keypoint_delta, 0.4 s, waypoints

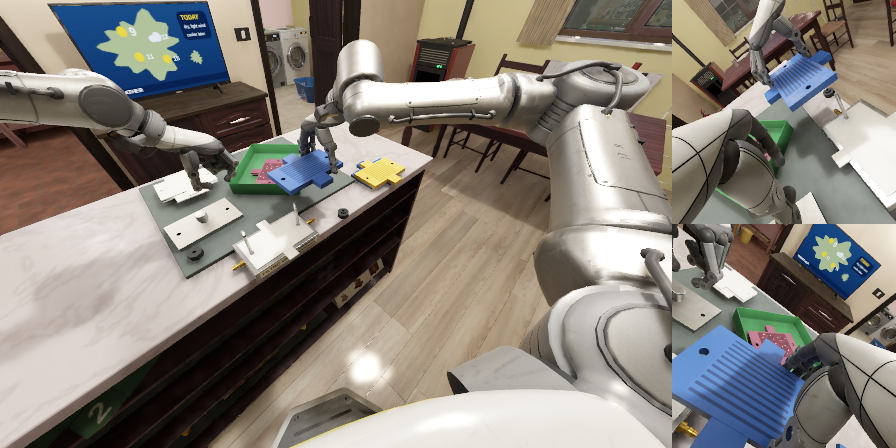R -45 303 519, 0 100 0, -68 0 73, 91, tips 10 -3 134, 25 104 135, 6 105 135, -11 105 131. L -276 316 437, 2 100 1, -74 2 -67, 14, tips 16 -29 122, 18 -72 123, 7 -47 80, -11 -44 71. Base. Head -19 46. Camera 465, 0 72 70, 100 0 0

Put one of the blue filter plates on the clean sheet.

R446500416490499511510500489t501552494i498469500m500483500r500492501 L371502585493500503501499509t500500500i500500500m500500500r500500500 B500500500 E500500
